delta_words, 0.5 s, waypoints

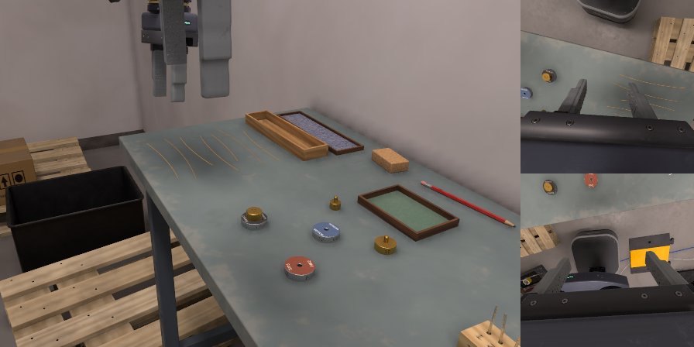R -57 87 392, 0 100 0, 40 0 -92, 110. L -146 206 727, -5 99 -17, -58 11 81, 59. Camera 374, 1 44 90, 100 -1 0

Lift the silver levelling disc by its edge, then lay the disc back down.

R right 0 L right 29 down 30 near 24 tipnear 14 ccw 17 tipleft 5
